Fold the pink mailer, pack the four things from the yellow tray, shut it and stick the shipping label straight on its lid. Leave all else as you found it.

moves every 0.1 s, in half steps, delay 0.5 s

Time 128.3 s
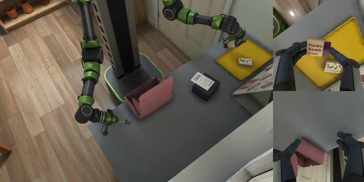C559 R453768363529593521405524522099t500442646i512557647m488557647e423717442 L633767487511597520599490491055t500536645i512464646m488463646e540723529

L332484453498526491500
L334484448496526493500
L334486446498526494500
L336486442497526497500
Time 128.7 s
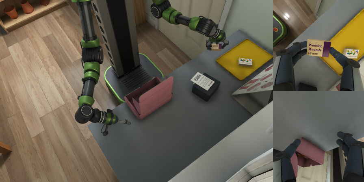C559 R453768363529593521405524522099t500442646i512557647m488557647e423717442 L606762481522596519596482479055t500536645i512464647m488463646e521727540

L338486437499528498500
L341486432498528501500
L343488425500528503500
L347488417500528506500
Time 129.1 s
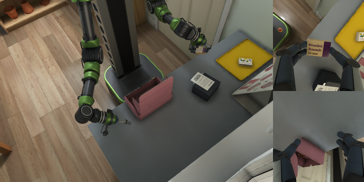C559 R453768363529593521405524522099t500442646i512557647m488557647e423717442 L579759473530594515591476466055t500536645i512464647m488463646e515727550

L350490412501530507500
L355490402501530510500
L361490397502530512500
L368490389506530513500
